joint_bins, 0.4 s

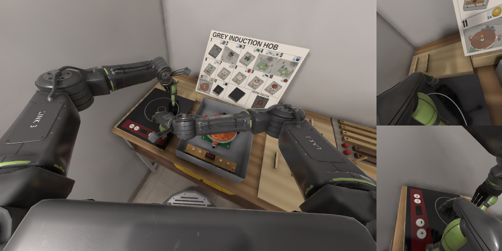R joints 71 13 -97 108 21 -56 84, 412 156 72, 7 34 -94, 81 53 26, 75, tips 15 2 124, 21 92 125, 4 92 125, -12 92 122, -28 93 108. L joints 88 24 -100 70 72 -60 59, 620 108 75, -19 -9 -98, -98 -6 19, 96, tips 15 12 123, 21 -104 125, 4 -106 126, -12 -107 122, -28 -104 102. Torso joints 451. Base. Head 3 55. Camera 97 5 559, 57 3 -82, 5 -100 0

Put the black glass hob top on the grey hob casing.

143 150 123 111 158 176 97 199 128 128 128 128 128 128 128 128 128 128 128 128 128 128 128 132 145 124 144 114 100 207 255 128 128 128 128 128 128 128 128 128 128 128 128 128 128 128 127 128 128 128 128 128
